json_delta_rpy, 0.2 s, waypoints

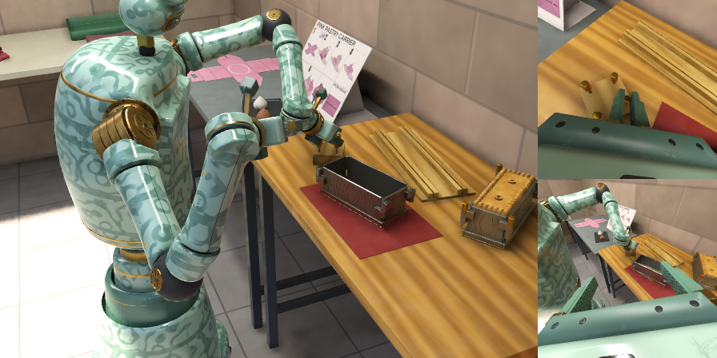R 375 -279 333, 23 91 -35, 96 -16 22, 110. L 547 191 75, 55 51 -67, 68 -73 -1, 11. Base. Camera 423 -1275 799, -4 87 -50, 100 3 -4

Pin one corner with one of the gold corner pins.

{"right": {"position": {"x": 0.0, "y": 0.0, "z": 0.1}}, "left": {"position": {"x": 0.2, "y": -0.4, "z": 14.7}, "rotation": {"roll": -0.1, "pitch": -0.1, "yaw": 0.0}, "grip": 0.00}, "base": {"forward": -0.1, "left": 0.0, "turn_left": 0.0}}
